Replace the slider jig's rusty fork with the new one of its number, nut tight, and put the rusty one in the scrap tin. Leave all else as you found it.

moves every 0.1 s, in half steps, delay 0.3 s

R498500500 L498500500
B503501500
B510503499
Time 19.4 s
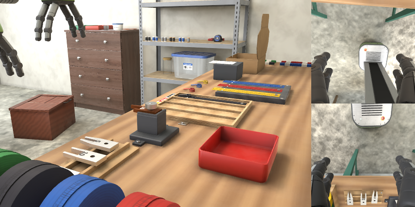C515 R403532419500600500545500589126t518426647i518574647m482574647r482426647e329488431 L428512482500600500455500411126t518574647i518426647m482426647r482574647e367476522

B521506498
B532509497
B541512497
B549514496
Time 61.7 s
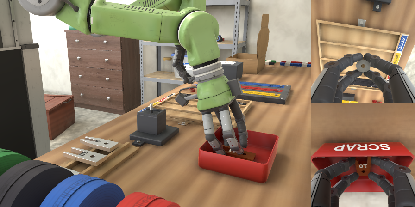C515 R539565394532593483548500588028t519478646i518522646m482518646r482482646e444487413 L525544467500600500407500537001t519508646i518491646m482492646r482508646e457503497

R496498500t500495500r500493500
R496494500m500504501r500496501
R496470500
R496444500
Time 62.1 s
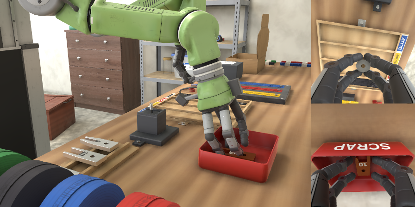C515 R539565394532593483548500588040t519471646i518528646m482527646r482474646e444487413 L525544467500600500407500537001t519508646i518491646m482492646r482508646e457503497

R484426499r500499500
R466426497t500500501
R431452496
R401480493
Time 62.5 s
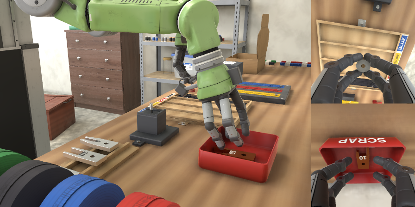C515 R538556394532593483548500588041t519471646i518529646m482529647r482472647e441488413 L525544467500600500407500537001t519508646i518491646m482492646r482508646e457503497

R383498493
R381500493
R381504493
R381506493
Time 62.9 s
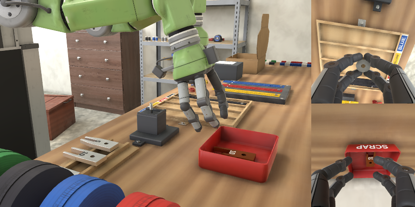C515 R523549393532593483548500588041t519471647i518529646m482529647r482471646e429493414 L525544467500600500407500537001t519508646i518491646m482492646r482508646e457503497

R383510493
R383512493
R383514493
R383516493
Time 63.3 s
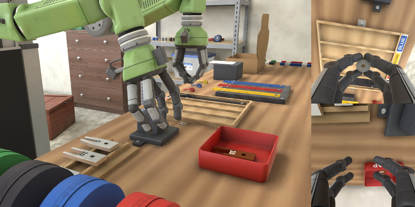C515 R496550391532593483548499588041t519471647i518529646m482529647r482471646e401500416 L525544467500600500407500537001t519508646i518491646m482492646r482508646e457503496

R387516494
R395516496
R419512495
R444508497
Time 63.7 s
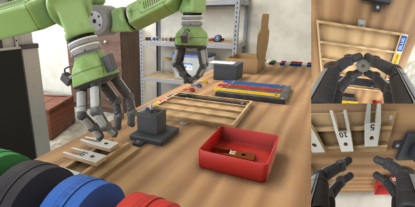C515 R476552390532593483548499588041t519471647i518529646m482529647r482471646e384500420 L525544467500600500407500537001t519508646i518491646m482492646r482508646e457503496

R470504499
hold
hold
hold
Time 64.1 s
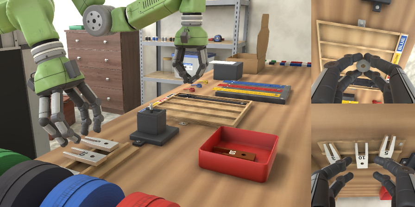C515 R460555389532593483548499588041t519471647i518529646m482529647r482471646e368497427 L525544467500600500407500537001t519508646i518491646m482492646r482508646e457503496

R498516500 L498498500
R498532500
R498536500
R500530500t500504500i500498500m500497500r500502500
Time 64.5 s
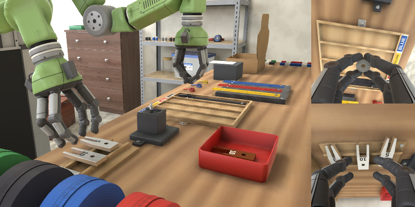C515 R460555388532593483548500588041t519471647i518529646m482529647r482471646e368497427 L525544467500600500407500537001t519508646i518491646m482492646r482508646e457503496

R500524500t500509500i500492500m500491500r500508500
R500516502t500513500i500488500m500487500r500512500
R498508502t500508500i500488500m500488500r500512500
Rt500501500i500501500m500494500r500505500
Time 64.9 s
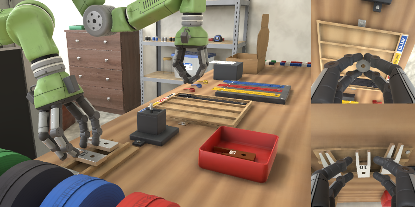C515 R460562388532593483548500588039t519473647i518528646m482527647r482472646e368498427 L525544467500600500407500537001t519508646i518491646m482492646r482508646e457503496

Rt500500499i500501499m500496499r500505500
Rt500514495i500483494m500486494r500513495
Rt500524490i500468486m500472486r500527487
Rt500531485i500458478m500461476r500538477
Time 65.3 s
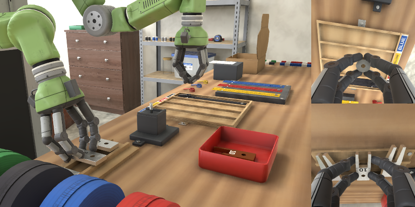C515 R460564388532593483548500588027t519479648i518523647m482517647r482483647e368499426 L525544467500600500407500537001t519508646i518491646m482492646r482508646e457503496

R498488500
R498464500
R507446511i500460479e501498494
R519442528e509502483 Le498492500
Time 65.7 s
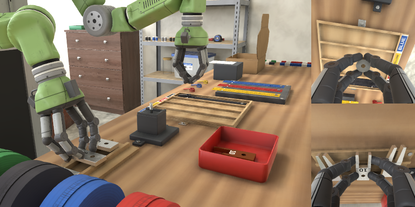C515 R460564388532593483548500588023t519481647i518521646m482517647r482483647e368499426 L525544467500600500407500537001t519508646i518491646m482492646r482508646e457503496

R537450549
R550460566
R557468575
R559470579
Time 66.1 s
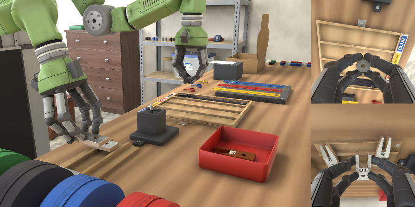C515 R463553392532593483548500588023t519481647i518521646m482517647r482483647e368499425 L525543467500600500407500537001t519508646i518491646m482492646r482508646e457502496

R559472579
R558476583
R554482583
R547490580
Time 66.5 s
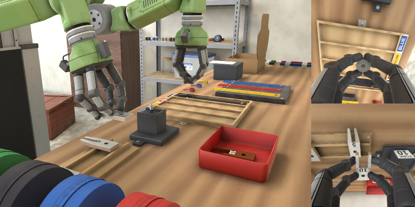C515 R476546410532593482548500588023t519481647i518521646m482517647r482483647e380499418 L525544467500600500407500537001t519508646i518491646m482492646r482508646e457502496

R538494569
R527498550
R515498529
R505500512
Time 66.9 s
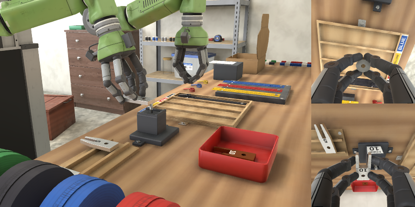C515 R486544424532593482548500588023t519481647i518521646m482517647r482483647e390499419 L525544467500600500407500537001t519508646i518491646m482492646r482508646e457502496

R498498502502498500500
hold
hold
R498508500500496496500
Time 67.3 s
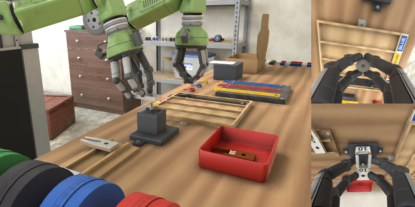C515 R489544430532593483548500588023t519481647i518521646m482517647r482483647e395498420 L525544467500600500407500537001t519508646i518491646m482492646r482508646e457502496

R496514500499494492500
R494516499501494492500
R496514498
R496518498500500498500
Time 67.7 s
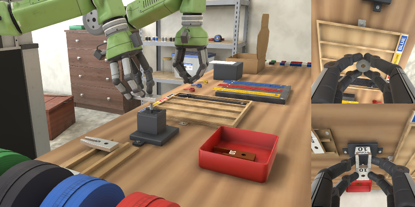C515 R489546430534593484546499589023t519481647i518521646m482517647r482483647e393499420 L525544467500600500407500537001t519508646i518491646m482492646r482508646e457502496

R496518500
R496518500500500498500
R496520500500500500500
R498516500498500504500
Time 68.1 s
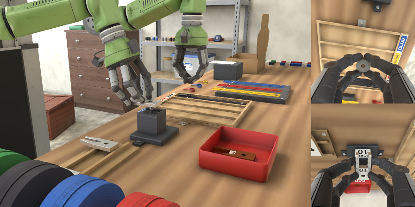C515 R488549430536592485545497589023t519481647i518521646m482517647r482483647e391500419 L525544467500600500407500537001t519508646i518491646m482492646r482508646e457502496

R500512502499500508500m500460475
hold
R498500500500500504500
hold
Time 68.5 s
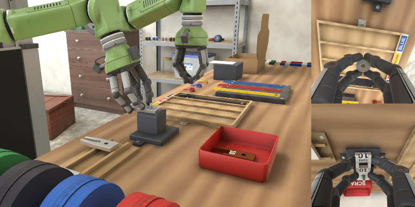C515 R488553430534593484545499590023t519481647i518520646m482517647r482483647e393500419 L525544467500600500407500537001t519508646i518491646m482492646r482508646e457502496

R498498500500500500500
R498500500t500523490i500469486m500468483r500530484
Rt500508497i500489497m500488496r500511496
Rt500499500i500501500m500501500r500499500
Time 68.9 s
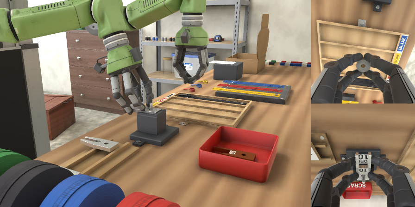C515 R488553430533593484545500590023t519481647i518520646m482517647r482483647e394500420 L525544467500600500407500537001t519508646i518491646m482492646r482508646e457502496

Rt500499500i500501500m500502500r500498500
R498494500t500498500i500501500m500503500r500497500
R498472500t500498500i500501500m500504500r500496500
R493450495t500495500i500505500m500507500r500493500 L496498496
R479452464505502508500t500492500i500509500m500510500r500490500 L484498481500498500500
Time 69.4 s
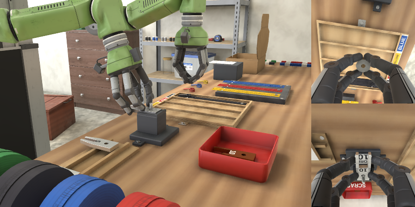C515 R488553430533593484545500590028t519479647i518523647m482518647r482482647e393500420 L525544467500600500407500537001t519508646i518491646m482492646r482508646e457502496

R463470429507502515500t500494500i500506500r500492500 L468500463
R451486406510502521500i500502500 L455500442500498500500
R447496398510502521500 L445500427500498500500
R446498396512502521500 L440500419500496500500
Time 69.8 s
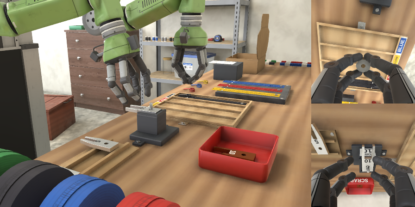C515 R485545423528595486545499589042t519472647i518530647m482527647r482473647e392498419 L522544463500600500407500536001t519508646i518491646m482492646r482508646e456502496

R447500398510502523500 L440500417
R449500404510502523500 L440502419498498500500
R454500410508504521500 L441502421498498500500
R463500429507502515500 L443500425498496500500
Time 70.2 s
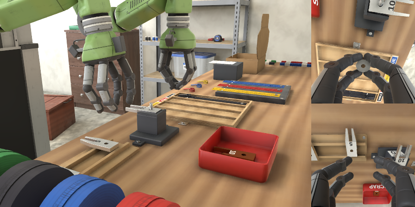C515 R474544402513599495546499589042t519471647i518529647m482529647r482471647e391496418 L511544447500600500406500534001t519508646i518491646m482492646r482508646e453503493

R473500450505502512500 L447500430
R486498475 L459500448
L473498464500498500500
L484498483
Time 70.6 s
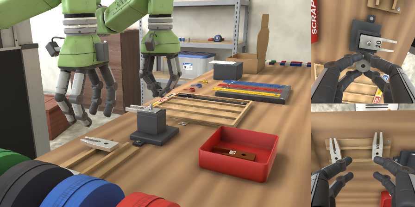C515 R466544387502600500547499588042t519471647i518529647m482529647r482471647e394494417 L501545432500600500405500532001t519508646i518491646m482492646r482508646e452503489

hold
L498498502498500502500
hold
L500498502
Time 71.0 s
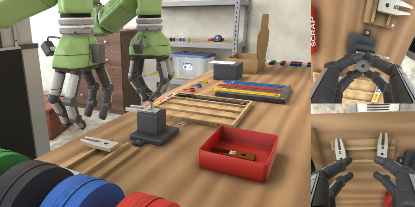C515 R465544385500600500548499588042t519471647i518529647m482529647r482471647e395494416 L496545426500600501405500531001t519508646i518491646m482492646r482508646e452503485

hold
hold
hold
L500498502
hold
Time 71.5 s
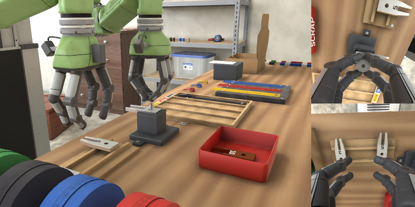C515 R465544385500600500548500588042t519471647i518529647m482529647r482471647e395494416 L496545426500600500405500531001t519508646i518491646m482492646r482508646e452503485

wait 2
L498502500500500498500
L496506500
L496506502
L498504504
L501504506
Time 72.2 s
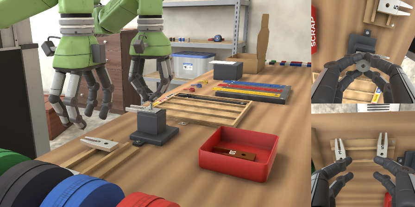C515 R465544385500600500548500588042t519471647i518529647m482529647r482471647e395494416 L496545426500600500405500531001t519508646i518491646m482492646r482508646e451503485

L500506504
L498506502
L498506502
hold
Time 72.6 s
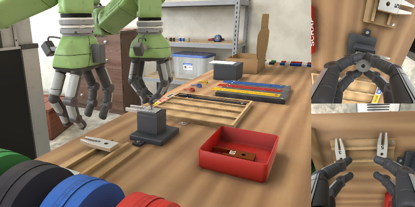C515 R465544385500600500548500588042t519471647i518529647m482529647r482471647e395494416 L496546426500600500405500531001t519508646i518491646m482492646r482508646e451503486

hold
L498500502
hold
hold
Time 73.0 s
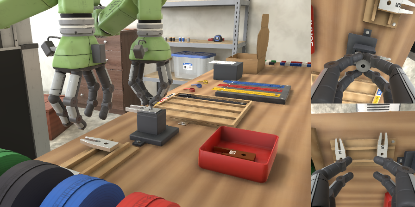C515 R465544385500600500548500588042t519471647i518529647m482529647r482471647e395494416 L496548426500600500405500531001t519508646i518491646m482492647r482509646e451504486

L498502502
L498508502
L500510502
L500508502500508500500
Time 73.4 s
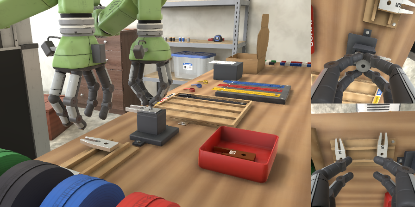C515 R465544385500600500548500588042t519471647i518529647m482529647r482471647e395494416 L496548426500600500405500531001t519508646i518491646m482492647r482509646e451504486

L498502502500546500500
L498500502500588500500
L500502502500610500500i500502500m500501499r500498500
L500500502500614500500
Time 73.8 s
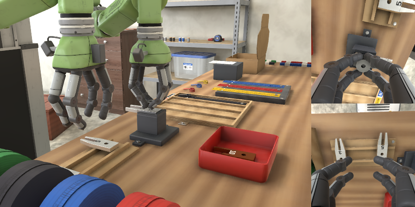C515 R465544385500600500548500588042t519471647i518529647m482529647r482471647e395494416 L496549426500600500407500536001t519508646i518491646m482492646r482509646e451504486

L498500504500616500500m500501499
L498500504500616500500
L500500502500616500500
L500500502500616498500m500501500r500499500
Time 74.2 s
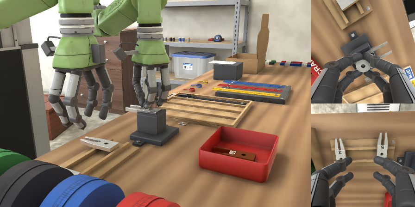C515 R465544385500600500548500588042t519471647i518529647m482529647r482471647e395494416 L496549426500600500458500591001t519508646i518491646m482492646r482509646e451503486

L500500502500616498500
L498500502502616500500i500501500
L498500502502616500500
L500502502500618500500
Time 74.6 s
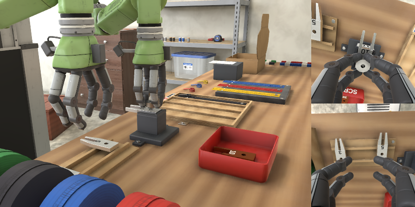C515 R465544385500600500548500588042t519471647i518529647m482529647r482471647e395494416 L496550426501600500548500588001t519508646i518491646m482491646r482508646e450502487

L498500502500616500500
L498500502500616500500
L498500502500616500500
L500500502500616500500r500499500
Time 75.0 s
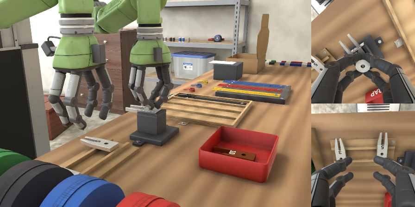C515 R465544385500600500548500588042t519471647i518529647m482529647r482471647e396494416 L496550426500600500594500533001t518508646i518491647m482491646r482508646e450500487

L500500502502616498500
L498500504500616498500
L498500502500616500500
L500500502500614500500
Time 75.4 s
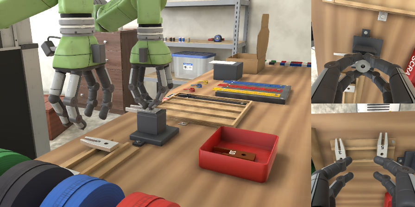C515 R465544385500600500548500588042t519471647i518529647m482529647r482471647e395494416 L496550426500600500583500444001t518508646i518491647m482492646r482509647e450498487

L500500502500616500500
L500500502500616500500
L500500502502616500500
L500500502500616498500
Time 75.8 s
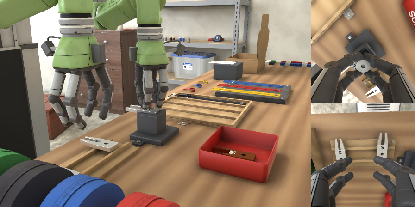C515 R465544385500600500548500588042t519471647i518529647m482529647r482471647e395494416 L496550426500600500525500403001t518508646i518491647m482492646r482509647e450496487

L500500502500616498500
L500500502500616500500r500499499
L498500502500616500500t500502500i500499500m500497500r500501499
L498500502500608500500t500506500i500494500m500493500r500506499
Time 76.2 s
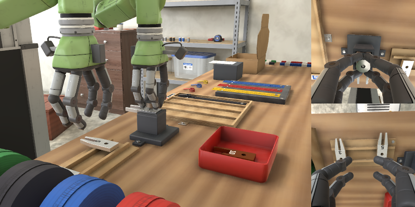C515 R465544385500600500548500588042t519471647i518529647m482529647r482471647e396494416 L496550426501600500437500422002t518509646i518491647m482492646r482509647e450493488

Re500502500 L500500502500570500500t500509500i500491500m500490500r500508500e500484500
Lt500509500i500491500m500491501r500508500
Lt500506500i500495500
L498500502500500500500t500502500
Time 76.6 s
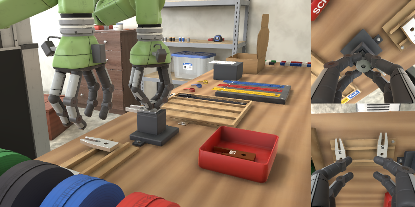C515 R465544385500600500548500588042t519471647i518529647m482529647r482471647e396494416 L496550426501600500402501478007t519512646i518489646m482489646r482512646e450492488

hold
Lt500499500
L498498500500492500500
L498498500500450500500
L498498502500404500500
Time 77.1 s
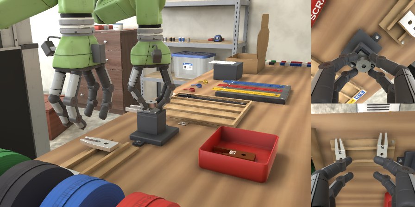C515 R465544385500600500548500588042t519471647i518529647m482529647r482471647e396494416 L496550426500600500401500483021t519519646i518482646m482482647r482518646e450490488

L498498502498380500500
L498498502498376498500
L498498502500374500500
L498498502500374500500
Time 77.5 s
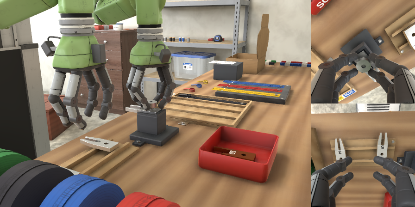C515 R465544385500600500548500588042t519471647i518529647m482529647r482471647e396494416 L496550426500600500413500452020t519518646i518482646m482482647r482518646e450491488

L500498500500374500500
L500498500500376500500
L498500500500376500500
L498500502498376500500
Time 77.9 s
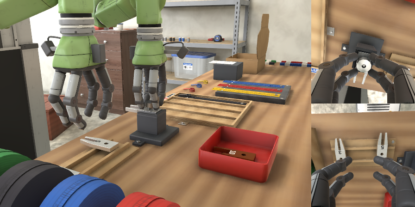C515 R465544385500600500548500588042t519471647i518529647m482529647r482471647e396494416 L496550426501600500494500400020t519518646i518482646m482482647r482518646e450495488

L498498502498374500500
L500498502500374500500
L498498500500374500500
L498498500500374500500
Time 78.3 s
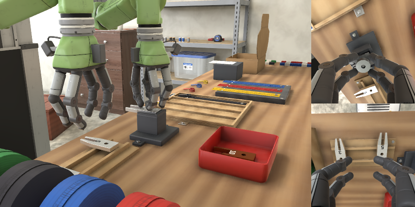C515 R465544385500600500548500588042t519471647i518529647m482529647r482471647e396494416 L496550426500600499574499433020t519518646i518482646m482482647r482518646e450497488

L498498500500376500500
L500498502500376500500
L500498502500374500500
L498500502498374500500
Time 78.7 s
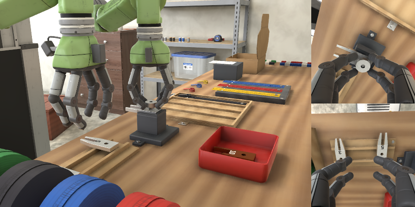C515 R465544385500600500548500588042t519471647i518529647m482529647r482471647e396494416 L496550426501600500600499505020t519518646i518482646m482482647r482518646e450499487

L498500502498376500500
L498498502500374500500
L500498500500374500500
L498500500500374500500
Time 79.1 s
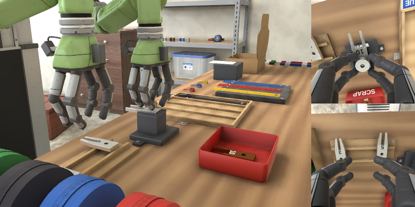C515 R465544385500600500548500588042t519471647i518529647m482529647r482471647e396494416 L496550426501600500549500587020t519518646i518482646m482482647r482518646e450501487

L498498500498374500500
L498498502498374500500t500498500i500503500m500503500r500498500
L498498502500376500500t500496500i500505500m500505500r500496500
L498498502500384500500t500496500m500505500
